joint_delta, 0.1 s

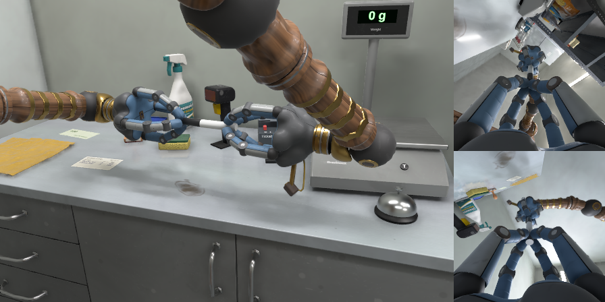R joints -20 68 123 46 -27 -114 -160, 776 16 178, -1 100 0, -45 -1 90, 11, tips 0 -14 178, 15 1 178, -2 16 178, -16 -1 178. L joints 29 44 -40 37 115 -96 158, 775 155 179, -2 -100 -2, 99 -2 12, 2, tips 0 9 176, 14 -1 178, 1 -13 178, -14 -1 178. Torso joints 529. Camera 82 -337 430, 82 44 -36, 46 -89 -3

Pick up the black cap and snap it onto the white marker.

R503498498493502499501489t502522486i469498478m502469478r532501478 L493506504482502491469520t500513503i508501501m499490501r491501501
